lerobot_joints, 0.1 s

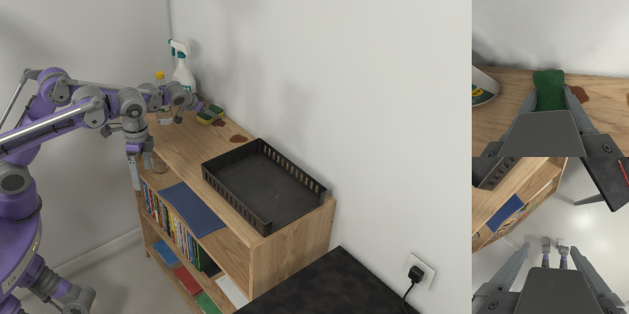R joints -31 19 69 -5 82 31, 435 85 460, 0 0 -100, 0 -100 0, 80. L joints 38 30 108 -15 41 29, 505 674 294, 38 60 -70, 84 -54 0, 49. Torso joints 254. Camera 863 -899 1351, -13 77 -62, 99 16 -1
{"right_j1.pos": -31.1, "right_j2.pos": 18.8, "right_j3.pos": 69.2, "right_j4.pos": -4.8, "right_j5.pos": 82.1, "right_j6.pos": 31.4, "right_grip.pos": 100, "left_j1.pos": 38.2, "left_j2.pos": 30.2, "left_j3.pos": 107.7, "left_j4.pos": -14.7, "left_j5.pos": 40.8, "left_j6.pos": 28.9, "left_grip.pos": 61, "t1.pos": 253.9}

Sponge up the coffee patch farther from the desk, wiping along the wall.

{"right_j1.pos": -31.1, "right_j2.pos": 18.9, "right_j3.pos": 69.2, "right_j4.pos": -4.8, "right_j5.pos": 82.1, "right_j6.pos": 31.4, "right_grip.pos": 100, "left_j1.pos": 36.4, "left_j2.pos": 30.7, "left_j3.pos": 106.9, "left_j4.pos": -15.2, "left_j5.pos": 41.1, "left_j6.pos": 30.0, "left_grip.pos": 58, "t1.pos": 253.8}
